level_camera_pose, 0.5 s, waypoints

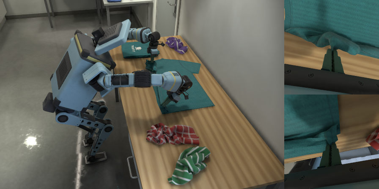R 150 1054 1167, -62 77 -15, 22 -1 -98, 3. L 83 996 1626, -5 100 -1, 21 0 -98, 3. Base. Camera 1893, 0 64 77, 100 0 0
R537763542438577485522499402003 L521749656495600499521500402003 B500500500

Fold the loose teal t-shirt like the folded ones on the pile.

R528760540438577485522499402000 L503743652495600499521500402000
